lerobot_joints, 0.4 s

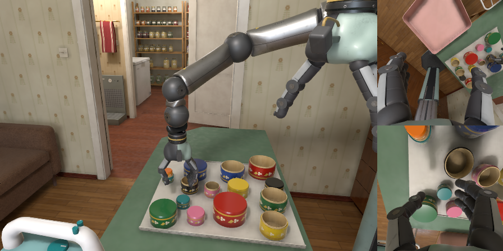R joints 59 60 -81 64 -68 -5 -57, 502 -528 90, -1 1 -100, -86 51 1, 61, tips 0 -40 145, 23 38 146, 0 38 147, -23 38 147. L joints 123 -10 -117 70 -70 42 -101, 555 -84 441, 0 0 -100, 0 -100 0, 126, tips 0 76 145, 23 -74 147, 0 -74 147, -23 -74 147. Torso joints 899. Base. Camera 932 54 564, -59 -73 -36, -78 63 0
{"right_j1.pos": 59.0, "right_j2.pos": 60.4, "right_j3.pos": -80.9, "right_j4.pos": 64.5, "right_j5.pos": -67.5, "right_j6.pos": -5.2, "right_j7.pos": -57.3, "right_grip.pos": 48, "right_thumb_x.pos": 0.0, "right_thumb_y.pos": -40.3, "right_thumb_z.pos": 145.2, "right_index_x.pos": 23.0, "right_index_y.pos": 38.4, "right_index_z.pos": 146.5, "right_middle_x.pos": 0.0, "right_middle_y.pos": 38.3, "right_middle_z.pos": 146.7, "right_ring_x.pos": -23.0, "right_ring_y.pos": 38.2, "right_ring_z.pos": 146.5, "left_j1.pos": 122.8, "left_j2.pos": -9.6, "left_j3.pos": -117.5, "left_j4.pos": 69.6, "left_j5.pos": -70.2, "left_j6.pos": 41.5, "left_j7.pos": -101.4, "left_grip.pos": 100, "left_thumb_x.pos": 0.0, "left_thumb_y.pos": 75.8, "left_thumb_z.pos": 144.9, "left_index_x.pos": 23.0, "left_index_y.pos": -74.1, "left_index_z.pos": 146.5, "left_middle_x.pos": 0.0, "left_middle_y.pos": -74.1, "left_middle_z.pos": 146.5, "left_ring_x.pos": -23.0, "left_ring_y.pos": -74.1, "left_ring_z.pos": 146.5, "t1.pos": 898.5, "forward.pos": 0.0, "left.pos": 0.0, "turn_left.pos": 0.0}

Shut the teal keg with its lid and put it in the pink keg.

{"right_j1.pos": 57.6, "right_j2.pos": 58.3, "right_j3.pos": -79.2, "right_j4.pos": 67.4, "right_j5.pos": -67.6, "right_j6.pos": -8.6, "right_j7.pos": -46.0, "right_grip.pos": 49, "right_thumb_x.pos": 0.0, "right_thumb_y.pos": -40.0, "right_thumb_z.pos": 145.2, "right_index_x.pos": 23.0, "right_index_y.pos": 38.8, "right_index_z.pos": 146.5, "right_middle_x.pos": 0.0, "right_middle_y.pos": 38.2, "right_middle_z.pos": 146.8, "right_ring_x.pos": -23.0, "right_ring_y.pos": 38.2, "right_ring_z.pos": 146.6, "left_j1.pos": 122.8, "left_j2.pos": -9.7, "left_j3.pos": -117.4, "left_j4.pos": 69.6, "left_j5.pos": -70.2, "left_j6.pos": 41.5, "left_j7.pos": -101.3, "left_grip.pos": 100, "left_thumb_x.pos": 0.0, "left_thumb_y.pos": 75.8, "left_thumb_z.pos": 144.9, "left_index_x.pos": 23.0, "left_index_y.pos": -74.1, "left_index_z.pos": 146.5, "left_middle_x.pos": 0.0, "left_middle_y.pos": -74.1, "left_middle_z.pos": 146.5, "left_ring_x.pos": -23.0, "left_ring_y.pos": -74.1, "left_ring_z.pos": 146.5, "t1.pos": 898.6, "forward.pos": 0.0, "left.pos": -0.1, "turn_left.pos": 0.0}
